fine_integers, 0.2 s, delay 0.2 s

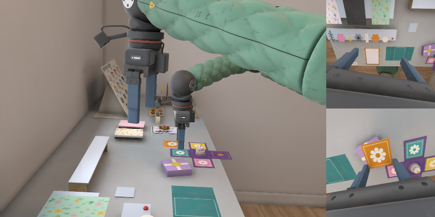R 789 -69 98, -3 -1 -100, 22 -98 0, 61. L 816 351 324, 0 0 -100, 0 -100 0, 110. Base. Camera 660 925 490, 19 -95 -27, -98 -21 6
78934,-6907,9760,31193,3423,-454,6150,81596,35091,32428,31414,7,-27,11000,0,0,0

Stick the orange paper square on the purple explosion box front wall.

72658,-14545,9510,31146,3424,-755,5868,81593,35048,32449,31425,6,-30,11000,0,0,3
